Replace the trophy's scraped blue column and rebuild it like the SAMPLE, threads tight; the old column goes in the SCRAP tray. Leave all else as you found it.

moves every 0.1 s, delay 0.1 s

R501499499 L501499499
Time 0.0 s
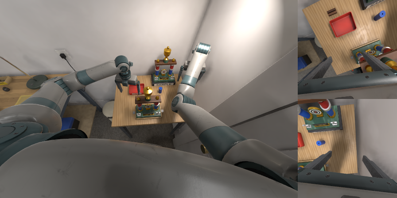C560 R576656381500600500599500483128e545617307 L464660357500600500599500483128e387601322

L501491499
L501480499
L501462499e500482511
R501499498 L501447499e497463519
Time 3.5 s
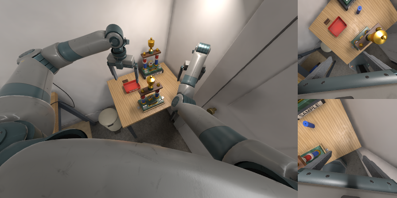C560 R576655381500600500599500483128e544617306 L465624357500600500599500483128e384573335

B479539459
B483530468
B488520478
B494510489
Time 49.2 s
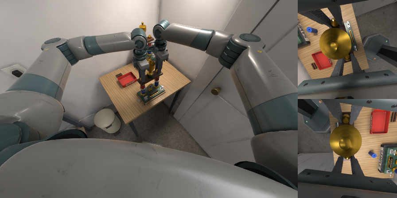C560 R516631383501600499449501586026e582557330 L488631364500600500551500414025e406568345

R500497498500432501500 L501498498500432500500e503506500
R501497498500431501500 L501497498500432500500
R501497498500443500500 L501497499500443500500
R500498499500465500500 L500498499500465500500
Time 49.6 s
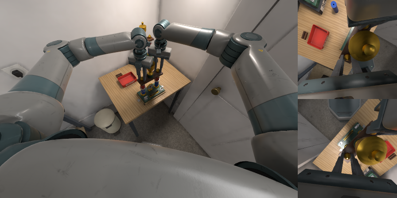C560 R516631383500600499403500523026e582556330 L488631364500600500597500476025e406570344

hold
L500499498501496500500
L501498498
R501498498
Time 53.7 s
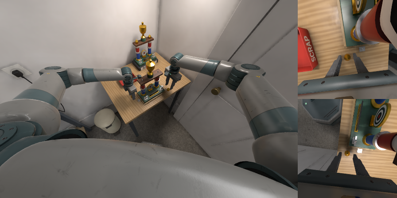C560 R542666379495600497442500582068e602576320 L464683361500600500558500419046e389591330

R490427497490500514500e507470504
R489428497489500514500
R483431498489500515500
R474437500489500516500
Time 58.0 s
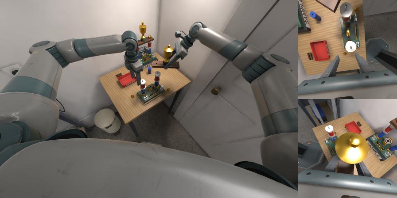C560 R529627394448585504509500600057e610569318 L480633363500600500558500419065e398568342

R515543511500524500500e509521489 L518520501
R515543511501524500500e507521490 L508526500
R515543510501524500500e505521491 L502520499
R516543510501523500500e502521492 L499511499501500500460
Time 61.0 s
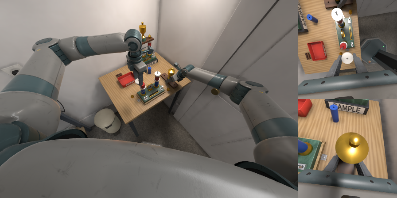C560 R546681406469585543581500558057e610594309 L482630354500600500558500419045e399568342

L488558477
L488558478
L488559477
L488559477
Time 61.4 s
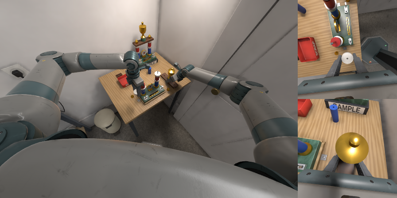C560 R546681406469585543581500558057e610594309 L478650347500600500558500419045e394579337

L489558479
L490555482e495527485
L493547487
L496536492
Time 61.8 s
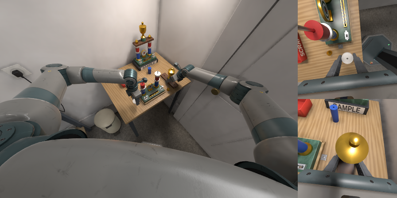C560 R546681406469585543581500558057e610594309 L474673340500600500558500419045e391592330

L499523497
L500512498
L501504499500500500521
L500500499
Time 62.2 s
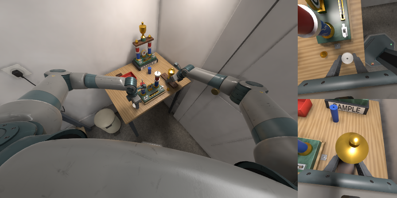C560 R546681406469585543581500558057e610594309 L473681338500600500558500419045e391595329

hold
hold
hold
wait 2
L500489499
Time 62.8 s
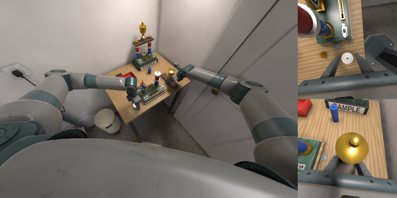C560 R546681406469585543581500558057e610594309 L473681338500600500558500419066e391595329

L501478500
L505461507
L509449514501500500488
L514440523
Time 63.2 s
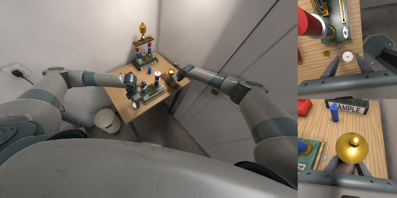C560 R546681406469585543581500558057e610594309 L474673340500600500558500419066e391592330

L517437527e516465523
L518437530
L518439530
L520446533
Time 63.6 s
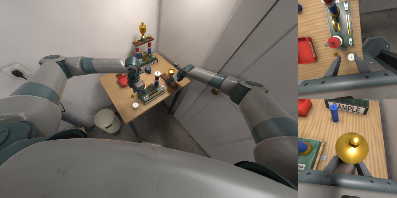C560 R546681406469585543581500558057e610594309 L480650351500600501558500419054e396579338

L520456534
L519477532
L516497527
L510515517
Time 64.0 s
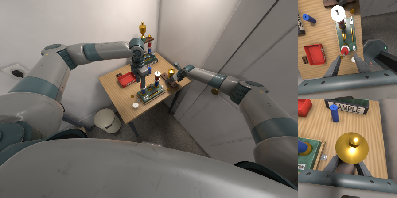C560 R546681406469585543581500558057e610594309 L486639361500600500558500419054e402573343

L505522508
L501523502
R500497498 L500519499
L500512499
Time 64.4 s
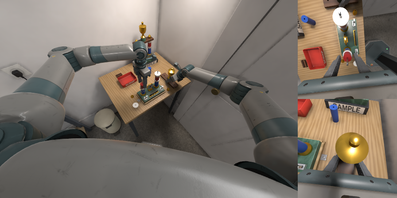C560 R546681406469585543581500558057e610594309 L488646364500600500558500419054e406576343

hold
hold
hold
L499499498500500500460
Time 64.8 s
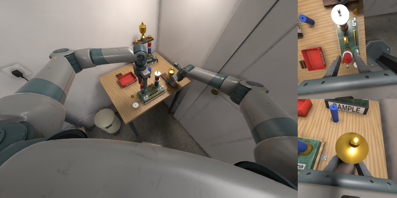C560 R546681406469585543581500558057e610594309 L488649364500600500558500419054e406578343

L499499498500500500460
L499499498500500500460
L500499499500500500490
L500499499500500500490
L500499499500500500490
hold
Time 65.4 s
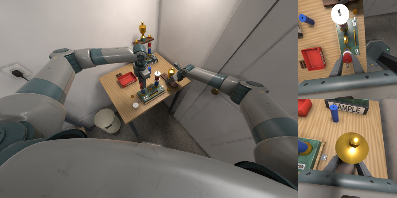C560 R546681406469585543581500558057e610594309 L488649364500600500558500419032e406578343

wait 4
L500490499
L500479499
L500464499e502479506
L500453499
L500446499
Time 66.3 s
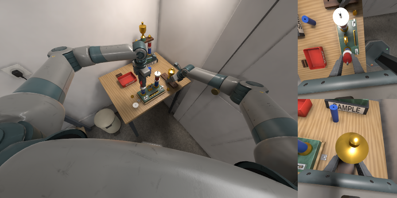C560 R546681406469585543581500558057e610594309 L488643364500600500558500419032e405575343

L500447499
L496457504
L491471511
L486492519
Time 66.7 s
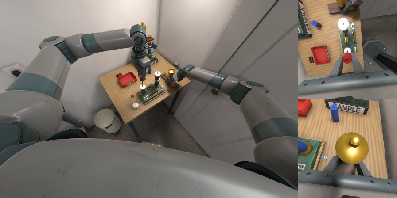C560 R546681406469585543581500558057e610594309 L488626364500600500558500419032e405565345

L483512522
L483532522
L485546520
L486555518
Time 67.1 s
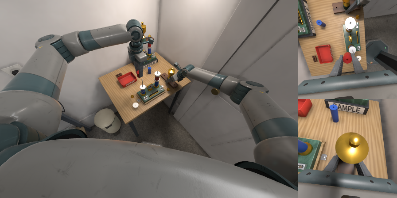C560 R546681406469585543581500558057e610594309 L483628372500600500558500419032e403566344

L487558516e500526494
L487559516
L487558516
L488559516
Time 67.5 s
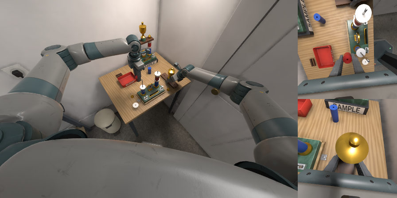C560 R546681406469585543581500558057e610594309 L478650379500600499558500419032e402577341

L488558516
L489556514
L491551511
L495541506e510518497
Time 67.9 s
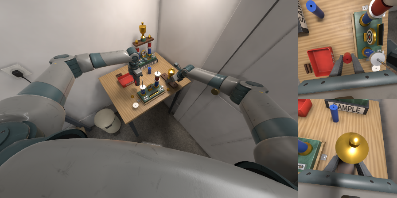C560 R546681406469585543581500558057e610594309 L474670384500600499558500419032e404586339

L498531502
L500517500
L500507499500500500521
L500500499
